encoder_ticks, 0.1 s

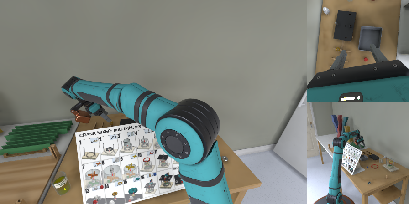R joints -56 18 80 -28 94 -66, 556 556 965, 28 -42 -86, -83 -55 0, 72. Base. Camera -66 252 1393, 88 6 -47, 7 -100 -1
1407,2253,2955,1730,3120,1294,72,0,0,2048

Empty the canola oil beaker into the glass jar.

1333,2224,2997,1715,3060,1211,72,0,0,2048
